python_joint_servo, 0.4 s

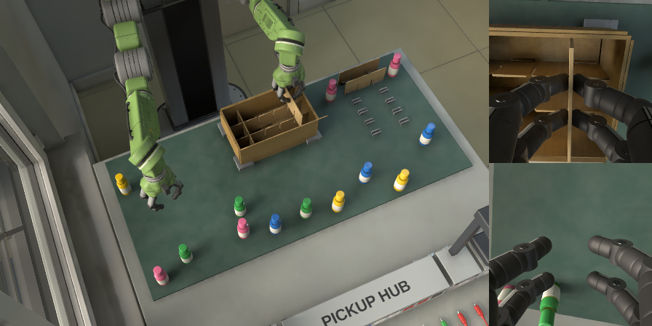R joints 11 17 38 48 134 128 18, 586 -292 155, 0 0 -100, -26 96 0, 31, tips 19 -23 146, 18 23 147, -18 23 146, -18 -24 147. L joints -2 -32 64 77 126 140 38, 410 185 152, -1 0 -100, -1 100 0, 0, tips 18 6 146, 18 -7 146, -18 -6 146, -18 6 146. Torso joints 821. Base. Camera 1333 -285 1647, -45 15 -88, 39 92 -4
right.servo_j([0.184, 0.292, 0.660, 0.835, 2.343, 2.234, 0.323])
right.gripper.move(0.031)
right.move_thumb(0.019, -0.023, 0.146)
right.move_index(0.018, 0.023, 0.147)
right.move_middle(-0.018, 0.023, 0.146)
right.move_ring(-0.018, -0.024, 0.147)
left.servo_j([-0.039, -0.562, 1.115, 1.344, 2.198, 2.446, 0.672])
left.gripper.move(0.000)
left.move_thumb(0.018, 0.006, 0.146)
left.move_index(0.018, -0.007, 0.146)
left.move_middle(-0.018, -0.006, 0.146)
left.move_ring(-0.018, 0.006, 0.146)
torso.move(0.821)
base.move(0.000, 0.000, 0.000)

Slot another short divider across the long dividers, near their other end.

right.move_index(0.018, 0.023, 0.146)
right.move_ring(-0.018, -0.024, 0.146)
left.servo_j([-0.032, -0.519, 0.989, 1.363, 2.294, 2.319, 0.739])
left.move_thumb(0.018, -0.016, 0.133)
left.move_index(0.018, 0.026, 0.124)
left.move_middle(-0.018, 0.028, 0.124)
left.move_ring(-0.018, -0.026, 0.124)
